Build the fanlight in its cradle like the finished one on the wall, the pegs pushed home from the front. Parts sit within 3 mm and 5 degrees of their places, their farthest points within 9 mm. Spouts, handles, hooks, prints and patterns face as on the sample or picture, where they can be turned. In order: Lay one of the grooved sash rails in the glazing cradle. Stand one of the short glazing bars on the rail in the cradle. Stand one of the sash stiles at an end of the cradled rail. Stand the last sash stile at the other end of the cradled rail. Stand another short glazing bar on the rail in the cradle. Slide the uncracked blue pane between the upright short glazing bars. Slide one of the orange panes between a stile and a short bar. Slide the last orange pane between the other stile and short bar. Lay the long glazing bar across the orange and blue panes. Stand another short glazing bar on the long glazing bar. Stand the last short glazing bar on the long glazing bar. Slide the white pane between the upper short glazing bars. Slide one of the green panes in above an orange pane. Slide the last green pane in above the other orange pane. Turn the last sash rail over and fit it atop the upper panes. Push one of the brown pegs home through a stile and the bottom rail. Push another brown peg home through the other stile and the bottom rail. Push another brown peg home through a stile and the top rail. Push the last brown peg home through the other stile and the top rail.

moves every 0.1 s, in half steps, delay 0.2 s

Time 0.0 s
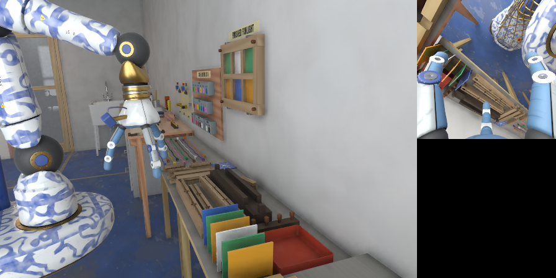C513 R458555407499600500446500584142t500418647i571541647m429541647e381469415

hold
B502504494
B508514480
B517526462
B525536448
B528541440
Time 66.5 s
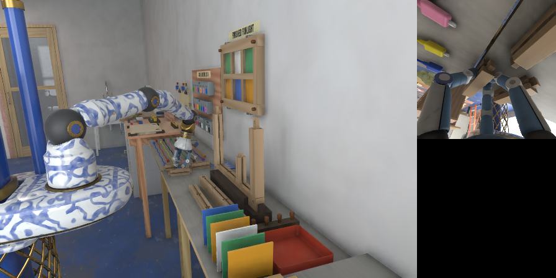C513 R458616585472596490532499405010t500475645i504505646m495505646e439527525

R537438463513502483500
R556444442517502477500e508378439
R566458431519502471500e505386429
R567468423521502467500
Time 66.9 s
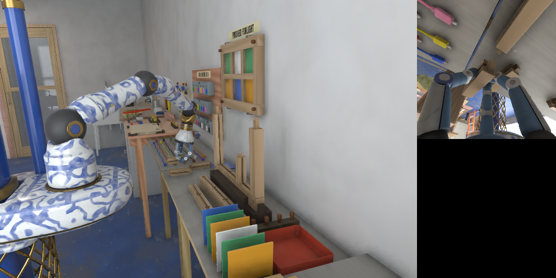C513 R466604578483598499530504405010t500475645i504505646m495505646e440505516

R560470418521502465500
R551472414519502466500
R544476412517502466500
R533478406518504464500
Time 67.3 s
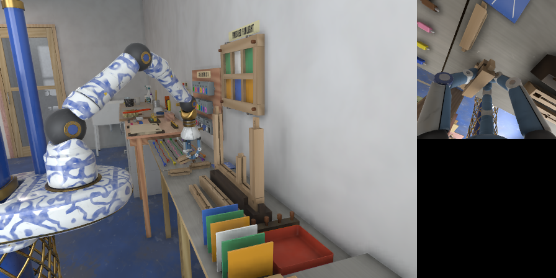C513 R478598564504599513531511406010t500475645i504505646m495504646e439489504

R524478400516504463500
R511482395513504464500
R502484396511502464500
R505482401510504461500
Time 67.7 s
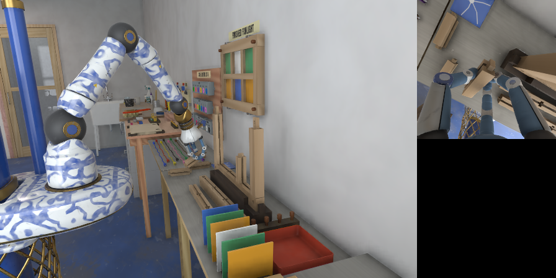C513 R486593545529592525532515407010t500475645i504505646m495504646e431474492

R512478411508506460500
R525476422506506462500
R536474432504506461500e477506528
R544472440502506460500
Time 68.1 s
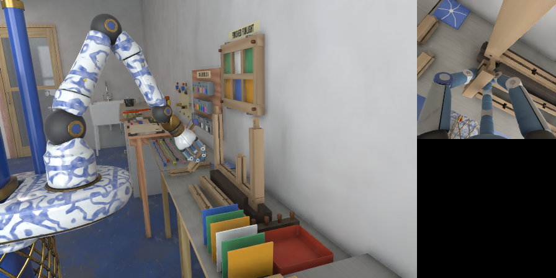C513 R489587523556576532534514407010t500475645i504505646m495504646e418467491

R548468445503508458500
R556466448503508458500
R560466454502508460500
R561468461502508460500
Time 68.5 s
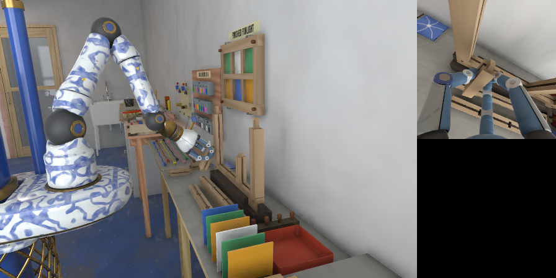C513 R498581512575559531533508406010t500475645i504505646m495504646e418469495

R559472467501506462500e533546544
R546492474502506471500
R532514484501504481500
R515518493500502489500
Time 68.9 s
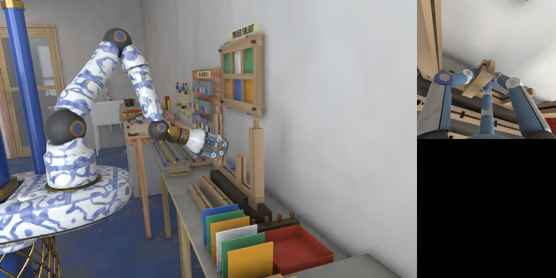C513 R512574504590534528529501404010t500475645i504505646m495504646e426479504

R505510498
hold
hold
hold
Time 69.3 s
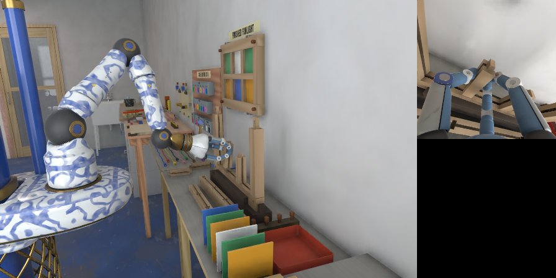C513 R515576503592530527528499404010t500475645i504505646m495504646e429484507

R499502502499502497500
R499504502498504495500
R499506504498506493500
R499506504498506493500
R499506502496506492500
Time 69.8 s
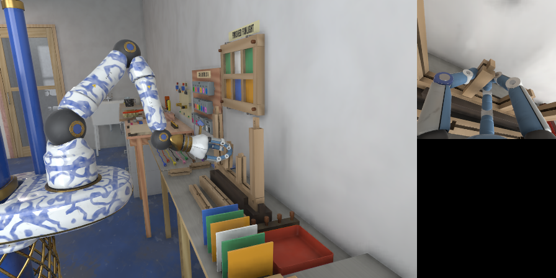C513 R515577503592528525527498404010t500475645i504505646m495504646e429486509

R499504502496506492500
hold
hold
hold
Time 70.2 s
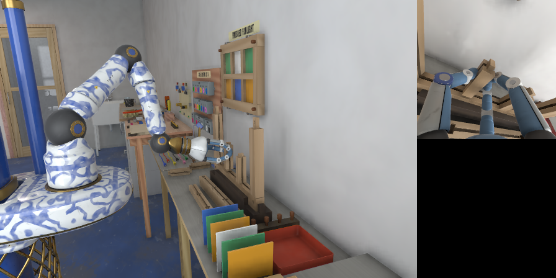C513 R515578503595524521523495403010t500475645i504505646m495504646e428490513

R501504498
R502510501
R502510501
R500508500
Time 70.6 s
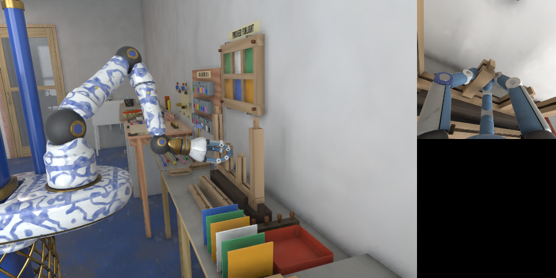C513 R515579503595523520522494403010t500475645i504505646m495504646e428490514

hold
R500504500
hold
hold
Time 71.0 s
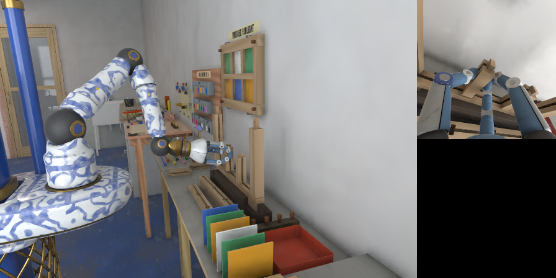C513 R515580503595523520522494403010t500475645i505505646m495505646e429492514

R500508500
R500516500
R500518500
R498516499
R499508497
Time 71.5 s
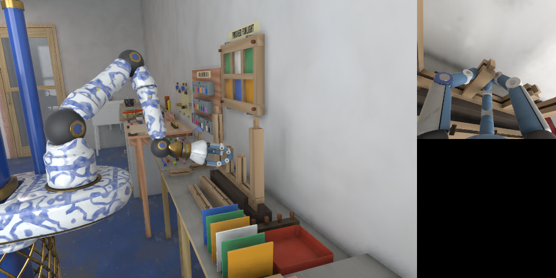C513 R515581503595522520522495403010t500475645i505505646m496505646e430494515

R500502496
hold
R501502496
hold
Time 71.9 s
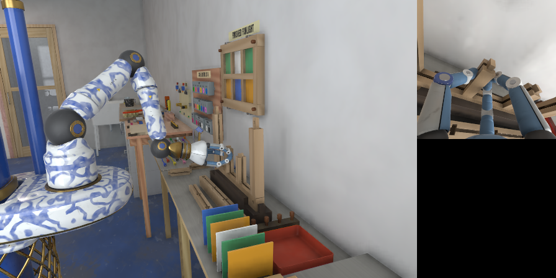C513 R515581503595523521522495403010t500475645i505505646m496505646e430494515

hold
Rt500513494i482487484m519487483
Rt500485500i509503500m491503500
Rt500483499
Rt500482499i510505501m491504500
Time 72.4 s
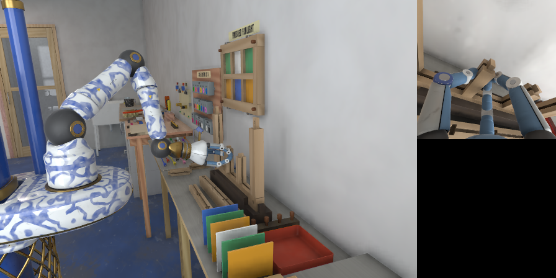C513 R515581503595523521522495403012t500472645i506504645m495504646e430494515

Rt500494500i509505502m489506501
Rt500504501m493504501
Rt500507502
Rt500506501
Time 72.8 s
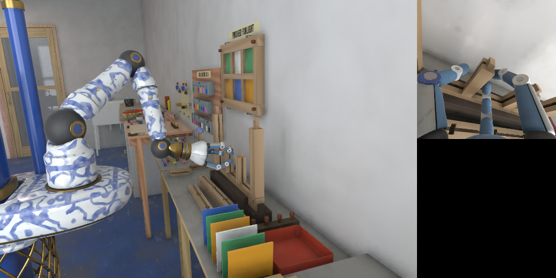C513 R515582503595523520522494403036t500457645i516509646m485509646e431494515

Rt500503501
hold
hold
hold
R494496498500500506500
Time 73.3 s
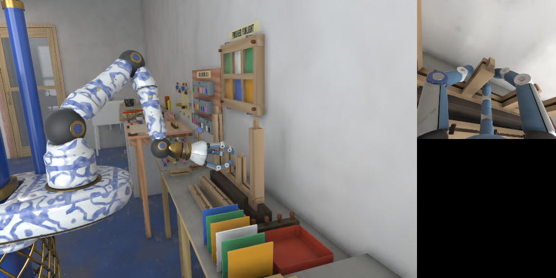C513 R515582503595523520522494403035t500465646i518510647m482510647e430494515

R490492498497500514500e481464482
R484486496496500522500e471444470
R478484496494500528500
R477482493493500530500
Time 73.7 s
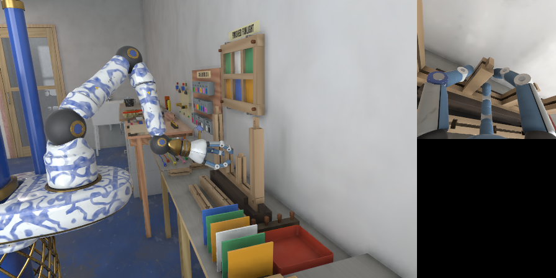C513 R513581502593532520522495403035t500465646i518510647m482511647e427487511

R478484492493500531500
R480490480490502533500
R485496467486504531500
R490504447482506532500
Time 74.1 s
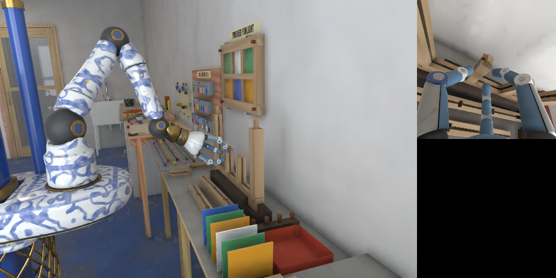C513 R508578501585550517523494403035t500465646i518510647m482511647e422475502

R495510434479508533500
R494512425477508532500
R494510423477508532500
R491508420479508533500
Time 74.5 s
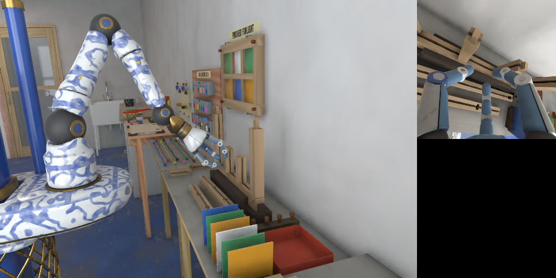C513 R506581486570572504521485403035t500465646i518510647m482511647e419467489

R489504415481508534500
R486496407483506534500
R484490400486506537500
R487494393492504538500
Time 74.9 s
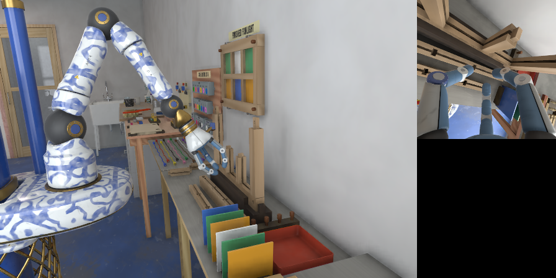C513 R503582470553584491521477405035t500465646i518510647m482511647e420465483

R492502388499502538500
R500512391507500539500
R507522394511500538500
R512530398513500535500
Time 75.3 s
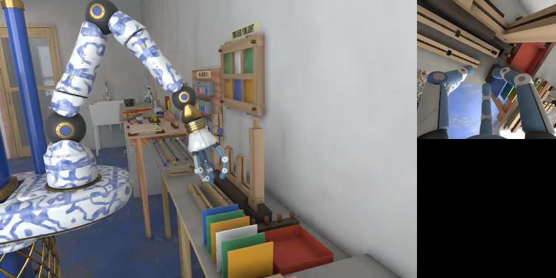C513 R500582448528595486525479406035t500465646i518510647m482511647e426463466

R514530411512500530500
R512524434511502521500
R507518458508502514500
R501508479
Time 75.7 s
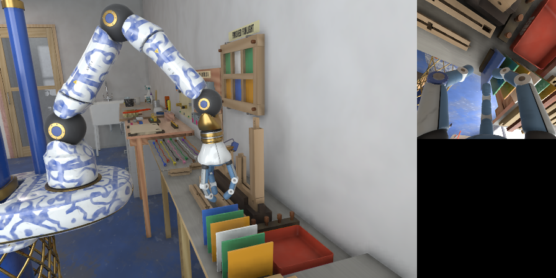C513 R503588427503600497528496404035t500465646i518510647m482511647e443472450

R500502494499500502500
hold
hold
Rt500510500i499499500m502499500
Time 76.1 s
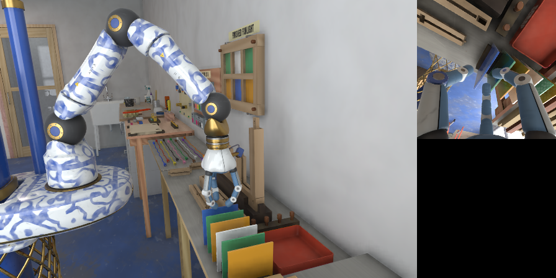C513 R503589425500600498528498404035t500465646i518510647m482511647e445474448

Rt500516500
hold
hold
hold
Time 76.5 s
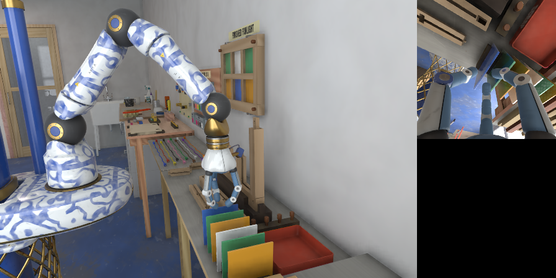C513 R503590425500600498528498404025t500478647i517510647m483510647e445474449

hold
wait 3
R500512500502500501500
R500524500
R500528500
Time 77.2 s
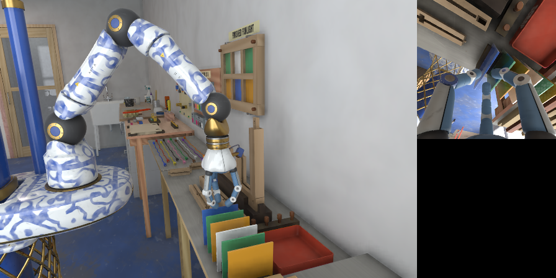C513 R503590425500600498528498404023t500481646i517510647m483510647e445474449

R499522502
R499512502
R500504500
hold
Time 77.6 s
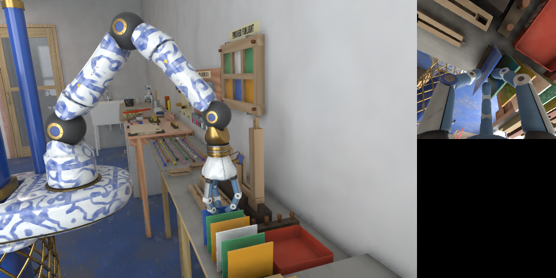C513 R503595425499600498528499404023t500481646i517510647m483510647e448476448

hold
Rt500505500i496498500m504497500
R499500502
Ri495497500m505497500
Rt500505500i495497500m505498500
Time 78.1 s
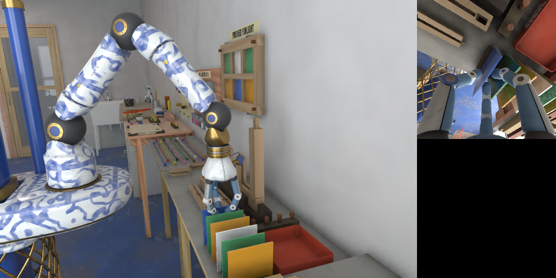C513 R503595425499600498528499404017t500484646i515508647m486508647e448476448

Rt500505500i495497500m505498500
Ri495497500m505497500
Rt500499500i497498500m505497500
Ri500500499m506496499
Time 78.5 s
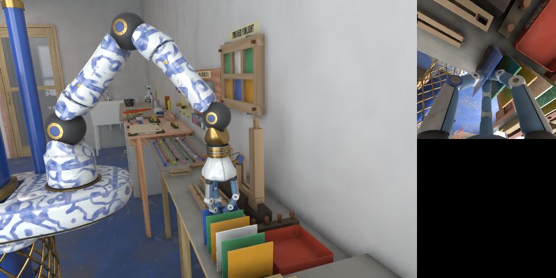C513 R503595425499600498528499404008t500488647i510506647m490506647e448476448

Rt500507497i492495495m508495495
Rt500520490i478487484m521487483
Rt500529481i468481471m531482469
Rt500530478i466480467m533480465
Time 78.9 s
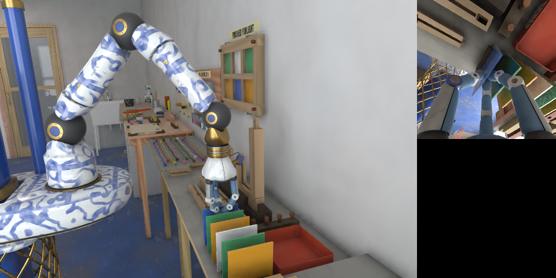C513 R503595425499600498528499404003t500488647i508505646m494504647e448476448

Rt500529479i468480468m532480467
Ri468480468m532480467
R499496502
R499480502
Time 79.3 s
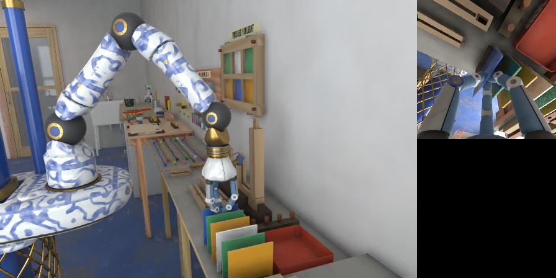C513 R503595425499600498528498404000t500490646i505504645m495504645e448476448

R499458502
R502432507500494500500
R504412517500486500500
R510406536500476500500
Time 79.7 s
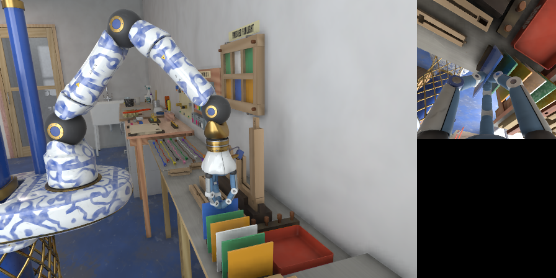C513 R503589426500600498529498404000t500491646i505504645m495504645e446474449

R513410552501466503500
R515418557501462503500
R516422559499460502500
R517428558500460500500
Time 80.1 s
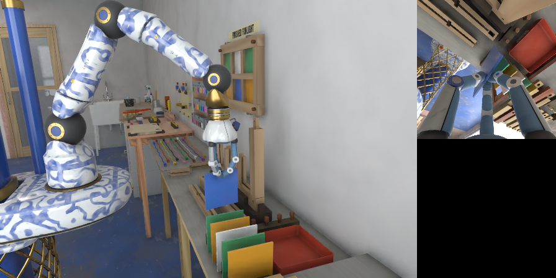C513 R505568436500600499550499413000t500491646i505504645m495504645e436467453

R517434562502458501500
R516442559501460503500
R516450559499460502500
R516460559500460500500
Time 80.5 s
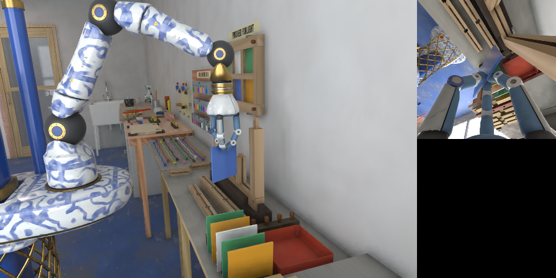C513 R509554448499600498573499432000t500491646i505504645m495504645e432465455

R514470559502460501500
R514480559502460501500
R516488559502462501500
R516490561500460500500
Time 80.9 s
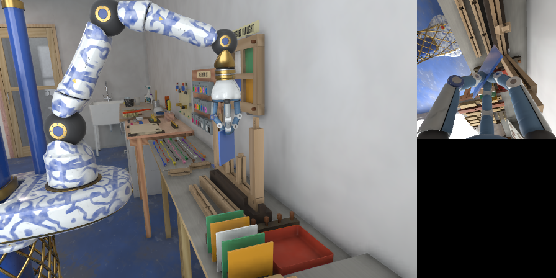C513 R512547461500600499590500457000t500491646i505504645m495504645e433465458

R516490559500460500500
R515488557502462501500
R514488559502460501500
R514488559500460500500
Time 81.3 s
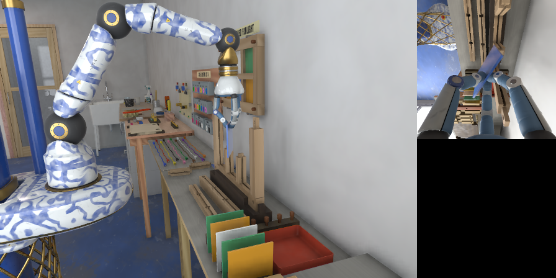C513 R515545473499600499599500484000t500491646i505504645m495504645e437467461

R514490561500460500500
R514490559502462501500
R514494554502464501500
R510510542500472500500
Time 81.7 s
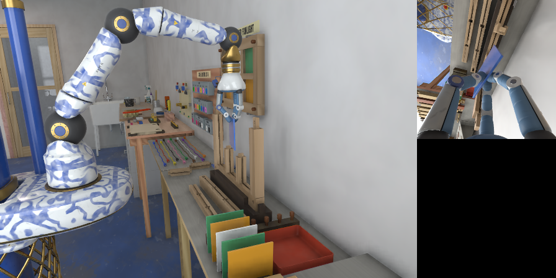C513 R518543485499600499599501510000t500491646i505504645m495504645e440470464

R507524528500482500500
R504522512500490500500
R503510503
R500502500503500499500
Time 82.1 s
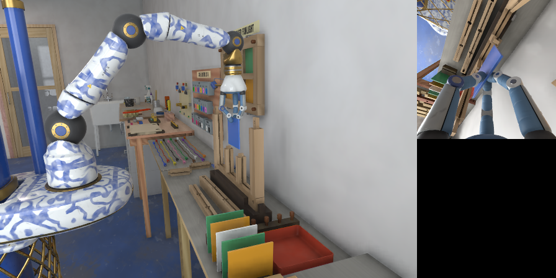C513 R520546493499600499596502529000t500491646i505504645m495504645e444474467

hold
hold
hold
R501504498502502501500
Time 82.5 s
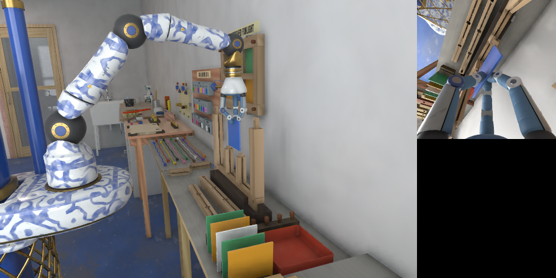C513 R520547493499600500596501529000t500491646i505504645m495504645e444473467

R501512498502504501500
R501516498502504501500
R498516499
R498514499
R500512500
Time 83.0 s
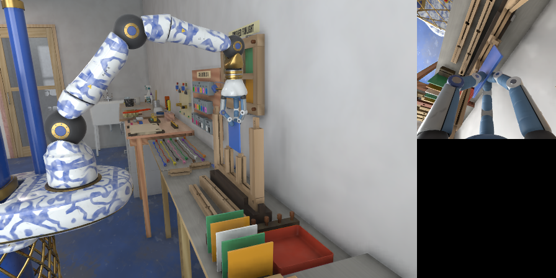C513 R520549493499600501596501527000t500491646i505504645m495504645e445474466

hold
R500502500
hold
hold
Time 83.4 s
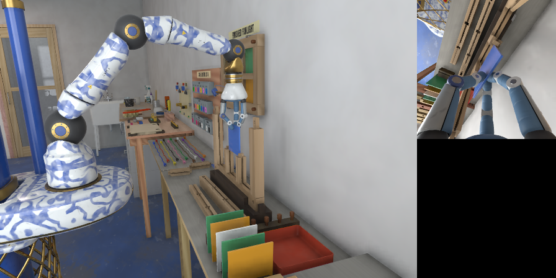C513 R520552492499600501596501527000t500491646i505504645m495504645e445474466

R500518500
R500540500
R500562500
R500574500
R500574500
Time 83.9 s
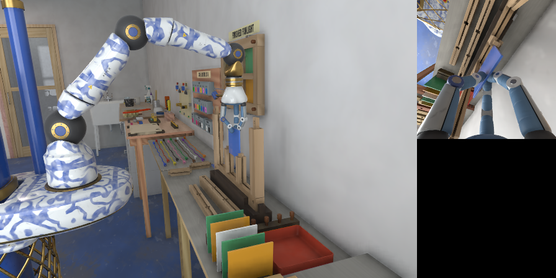C513 R520558492499600501596501527000t500491646i505504645m495504645e447475467

R500566500
R500546500
R500528500
R500514500500498500500
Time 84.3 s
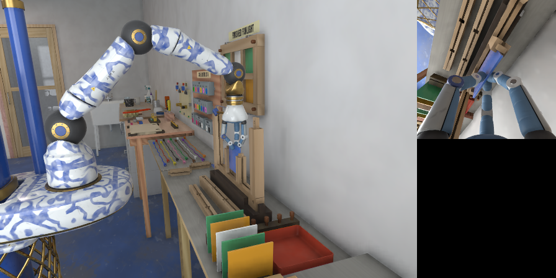C513 R520573493498600501596501527000t500491646i505504645m495504645e450479467

R501506498
R501502498
hold
R500502500
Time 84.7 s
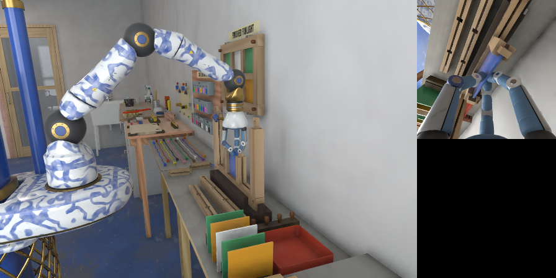C513 R520575493499600501596501528000t500490646i505504645m495504646e451479468

hold
Rt500522486i474484478m526484477
Rt500508496i490494494m510494494
Rt500499500i501500500m499500500
Rt500499500i501500500m499500500
Rt500499500i501501500m499501500
Rt500499499i501501499m499501499
Rt500495500i505503500m494503500
Rt500493500i506502500m493503500
Ri506502501m493502501
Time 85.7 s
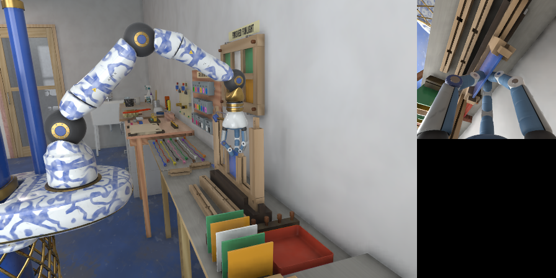C513 R520576492499600501596501528005t500487646i508506645m493506646e451479468

Rt500499500i504501501
R500496500i503501501
R500482500t500501501
R500466496500502500500m499500500
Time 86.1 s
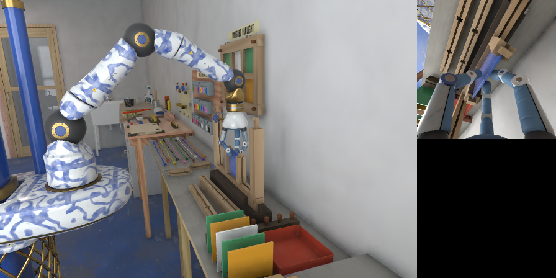C513 R520576492498600501596501528018t500482646i514508646m486509646e451479468

R495450479501510498500
R492442459501522498500
R487448442503530497500
R487456431503534497500
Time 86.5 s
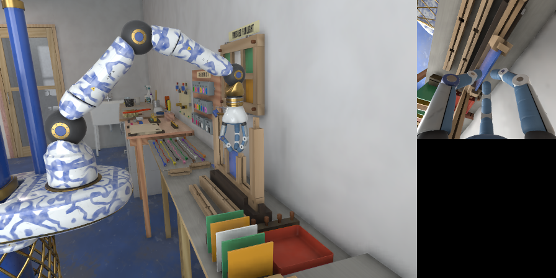C513 R520568490500600501597500523019t500482647i515509646m485509646e446475465

R486462429501536496500
R489466427501538496500
R488470429503538497500
R487474427504538495500
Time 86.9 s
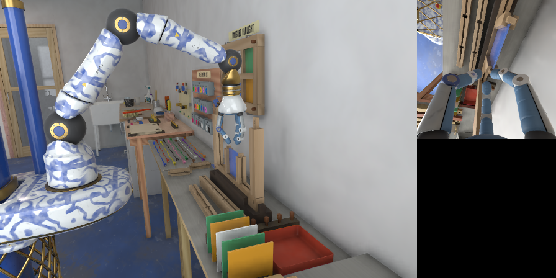C513 R518559477503600503600497501019t500482647i515509646m485509646e440470461

R487482427502538494500
R486488429501538496500
R487496427503536497500
R489504427504536495500
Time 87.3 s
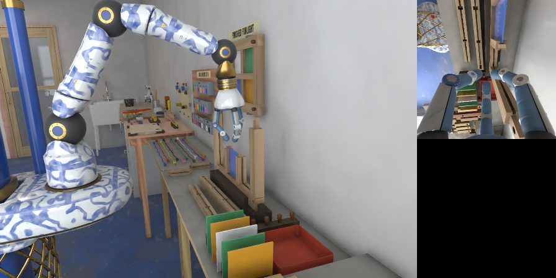C513 R515554460508600504595494470019t500482647i515509646m485509646e432465456

R487516427504536495500
R487528427505538498500
R488538429505536498500
R487548427506538496500
